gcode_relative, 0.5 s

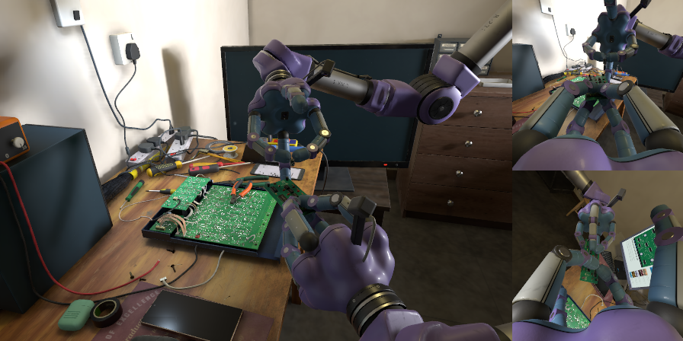R 659 -87 252, 11 90 -42, 99 -12 0, 1, tips 0 -10 163, 121 0 174, 0 11 163, -121 0 174. L 666 -14 202, 13 -99 5, -69 -6 72, 2, tips 0 10 177, 11 1 177, -1 -11 177, -11 0 177. Camera 805 399 506, -15 -87 -48, -98 18 -3

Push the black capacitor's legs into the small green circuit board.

T1 G91 G1 X10.9 Y-4.8 Z-18.5 A0.1 B0.1 C7.2 S0.0
T2 G91 G1 X12.2 Y1.2 Z0.0 A0.0 B0.2 C-8.5 S0.0
T2 M100 (index) 1.0 -1.1 0.0
